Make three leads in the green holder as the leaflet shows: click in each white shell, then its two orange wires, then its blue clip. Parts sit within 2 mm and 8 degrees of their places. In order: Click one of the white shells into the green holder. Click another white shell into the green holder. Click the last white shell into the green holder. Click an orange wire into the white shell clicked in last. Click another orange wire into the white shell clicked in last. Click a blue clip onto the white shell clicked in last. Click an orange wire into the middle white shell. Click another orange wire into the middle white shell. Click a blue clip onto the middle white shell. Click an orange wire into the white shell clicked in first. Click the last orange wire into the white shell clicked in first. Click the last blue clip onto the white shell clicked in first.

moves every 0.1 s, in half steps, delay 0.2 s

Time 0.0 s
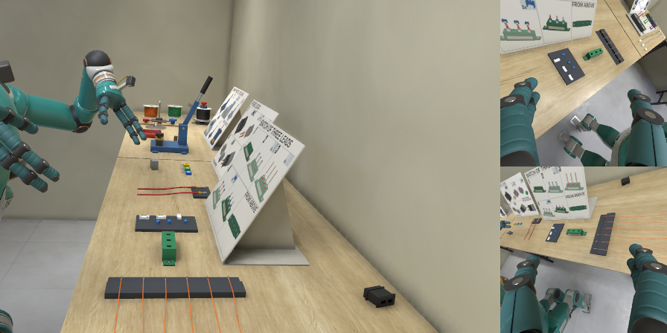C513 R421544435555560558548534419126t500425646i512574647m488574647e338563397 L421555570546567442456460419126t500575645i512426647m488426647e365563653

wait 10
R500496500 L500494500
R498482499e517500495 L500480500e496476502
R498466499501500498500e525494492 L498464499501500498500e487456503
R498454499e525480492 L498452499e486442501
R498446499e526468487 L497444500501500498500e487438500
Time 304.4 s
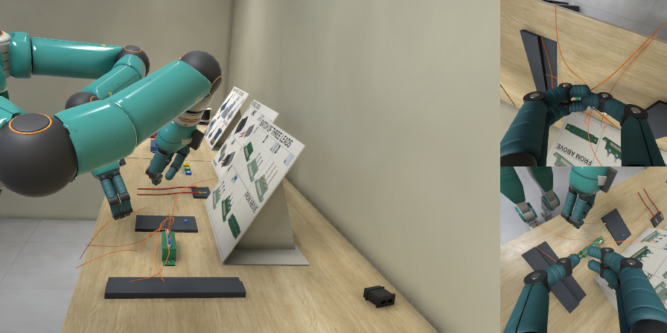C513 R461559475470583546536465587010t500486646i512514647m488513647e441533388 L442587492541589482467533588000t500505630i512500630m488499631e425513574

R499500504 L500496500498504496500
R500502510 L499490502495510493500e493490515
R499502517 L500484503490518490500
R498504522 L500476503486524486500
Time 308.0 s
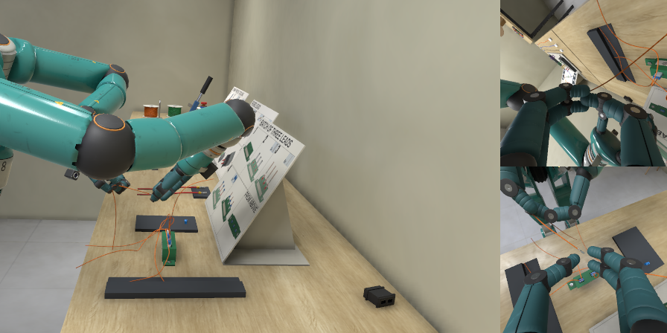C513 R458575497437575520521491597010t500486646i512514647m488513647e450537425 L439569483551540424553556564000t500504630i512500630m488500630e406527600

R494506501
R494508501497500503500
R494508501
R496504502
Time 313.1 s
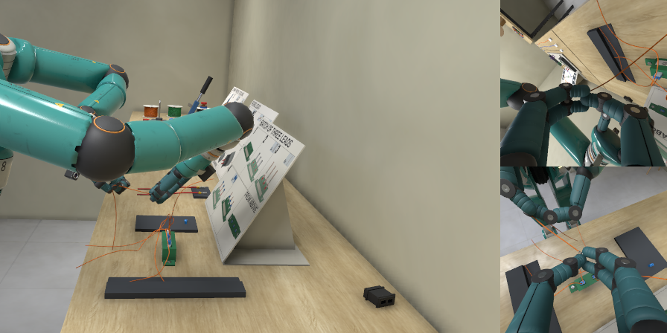C513 R457576497436574519521493597000t500495644i512506646m488504645e450538425 L439569483551540424553556564000t500504630i512500630m488501630e406527600

Lt500502498i500496499m500495500
Lt500510500i500487500m500486501
Lt500515502i500483501m500486501
Li500485501m500485501
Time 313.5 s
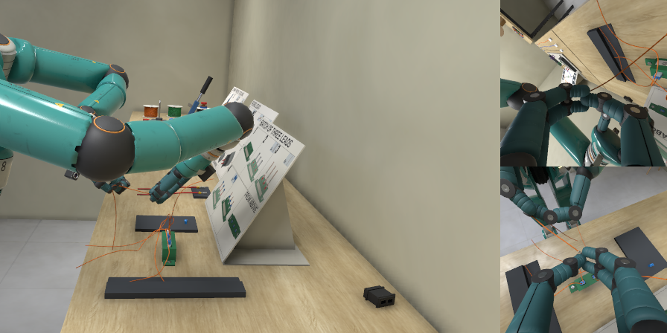C513 R457576497436574519521493597000t500495644i512506646m488504645e450538425 L439569483551540424553556564000t500504630i512500630m488500630e406527600

Lt500507500
hold
Li500499500
hold
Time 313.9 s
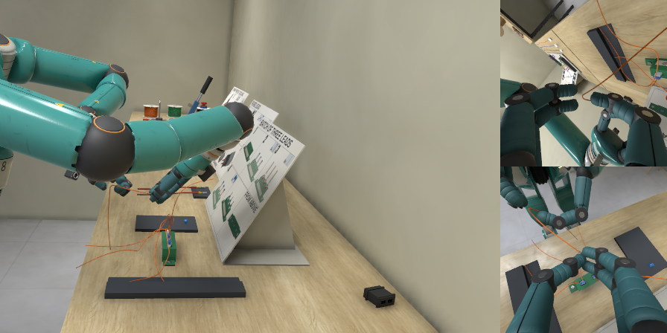C513 R457576497436574519521493597000t500495645i512506646m488504645e450538425 L439569483551540424553556564018t500518631i512483631m488484630e406527600

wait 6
L500502503
Ri500494497 L501502508
L501502511
L499498514
L493494518
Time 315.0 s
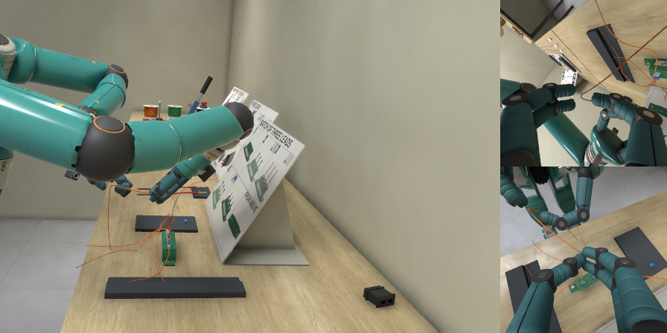C513 R457576497436574519521493597000t500495645i512506646m488504645e450538425 L439569484551540424553556564020t500519629i512482631m488482630e405527600

R500498500 L489492520
R500496497503502497500 L488492521
R501492496505506491500 L489490520
R501488493509510486500 L490492515
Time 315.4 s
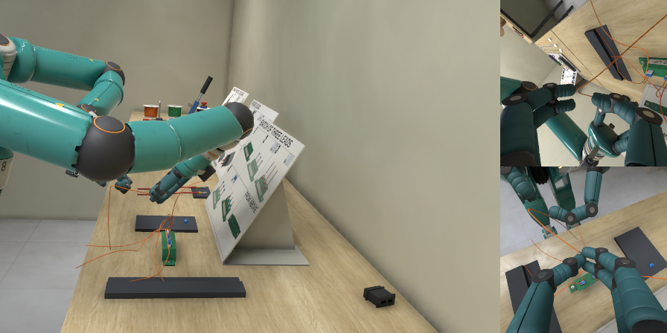C513 R457576497436574519521493597000t500495645i512506646m488504645e450538425 L438568487551540424553556564020t500519629i512482631m488482630e402526604

R501484493511512483500 L496494512499500502500
R502484491511512483500 L504494511492496507500
R502484494511512483500 L515492517486492514500
R501484493511512483500 L526488529475486524500
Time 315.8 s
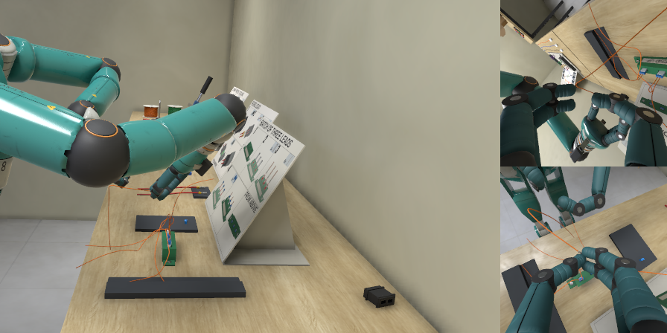C513 R457574496443578526526487596000t500495645i512506646m488504645e449538417 L436567491551540424553556564020t500519629i512482631m488482630e398523607

R501484493512514482500e492496450 L532484534469482532500
R501484493512514482500 L534484535467482535500
R501488493510510485500 L533486526467484535500
R502490494507508488500 L528494507464484535500
